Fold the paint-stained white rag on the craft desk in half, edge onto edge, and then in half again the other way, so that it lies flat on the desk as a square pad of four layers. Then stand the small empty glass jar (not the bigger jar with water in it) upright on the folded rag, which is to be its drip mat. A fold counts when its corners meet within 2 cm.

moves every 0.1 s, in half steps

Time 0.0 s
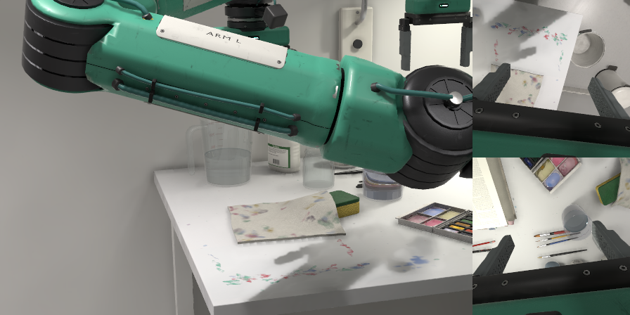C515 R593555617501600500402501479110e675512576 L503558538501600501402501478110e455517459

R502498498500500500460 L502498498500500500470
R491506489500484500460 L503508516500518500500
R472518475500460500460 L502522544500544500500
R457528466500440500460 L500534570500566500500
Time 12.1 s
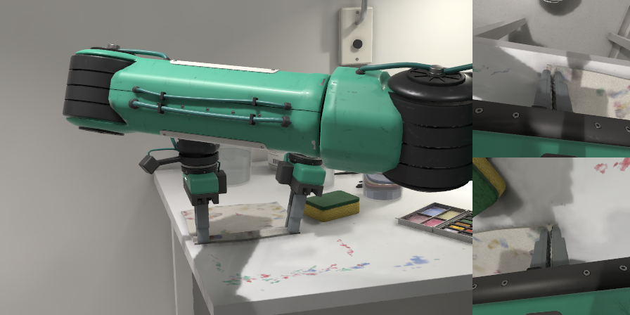C515 R522623586481598497521501402004e623556567 L480623577500600501480499598004e458538491

hold
R502504498500500500500
hold
R504502498500500500505 L500502498498500500505
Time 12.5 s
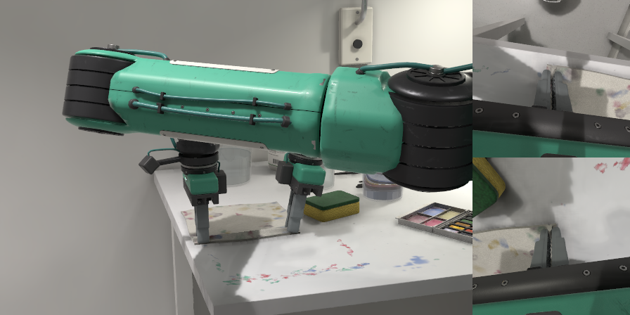C515 R522623586481598497520501402003e623556567 L480623577500600501480499598003e458538491

R502492500500500500500 L500492498
R502480502502498502500 L500480502
R501466510504498504500 L499466510500498502500
R500456518505500507500 L498456520
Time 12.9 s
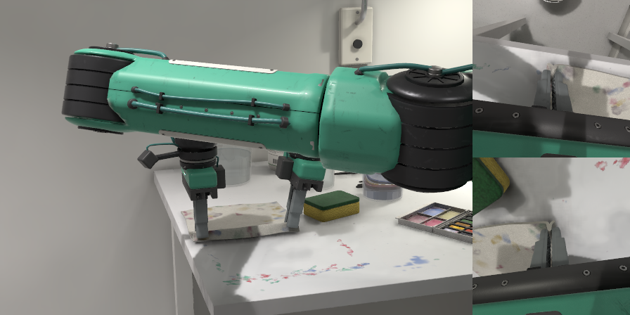C515 R522621587480598497521502402004e624555568 L480621577501600500480500598004e458537491

R497454530505500507500 L497452532
R494456542507500507500 L494454546
R493462554507500509500 L493462560e525486553
R492470562509500511500 L492474566e531492561
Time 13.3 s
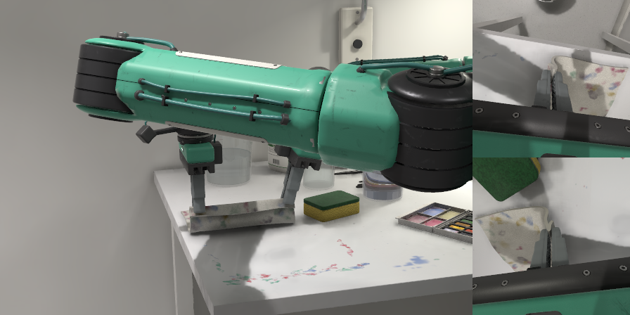C515 R520611596475597502521507402004e624551569 L478611587500600500480500598004e461534498

R494484566509500511500 L492486572e536500568
R492494564509500511500 L492500570e538512568
R493508556509500509500 L492510564502500500500e537516560
R494518548509500509500 L493520552e535518555
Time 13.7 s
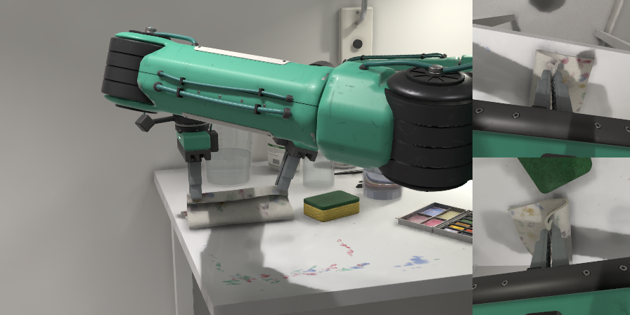C515 R518609608468595507520514403004e621552567 L476610600500600500480500598004e469535511

R497526536507500507500 L495528538
R498528524507500507500 L497532528
R501528512505500507500 L501532514
R503524506504500504500 L501526506
